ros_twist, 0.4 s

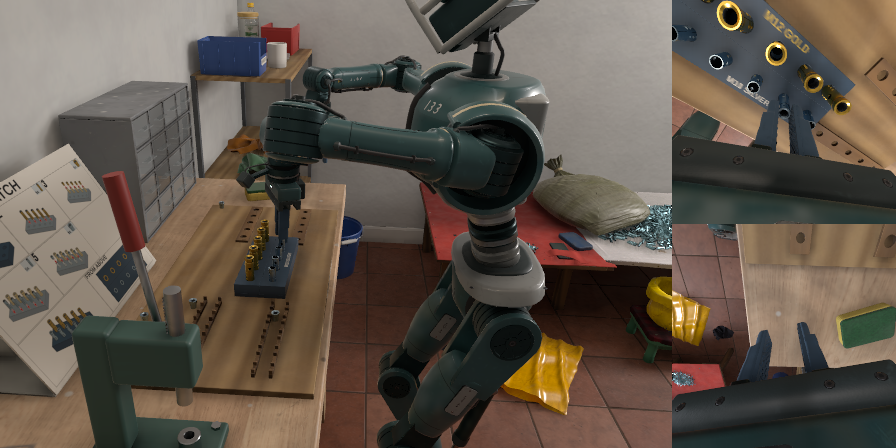R 367 -338 133, 0 0 -100, 97 25 0, 32. L 411 23 86, 3 -1 -100, 40 -91 2, 14. Base. Camera 252 1066 598, 4 -90 -42, -100 -5 3

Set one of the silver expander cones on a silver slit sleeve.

right_twist: {linear: {x: 0.000, y: 0.000, z: 0.000}, angular: {x: 0.00, y: 0.00, z: 0.00}}
right_gripper: {position: 0.032}
left_twist: {linear: {x: 0.001, y: -0.003, z: -0.011}, angular: {x: 0.10, y: 0.02, z: 0.00}}
left_gripper: {position: 0.000}
cmd_vel: {linear: {x: 0.000, y: 0.000}, angular: {z: 0.000}}
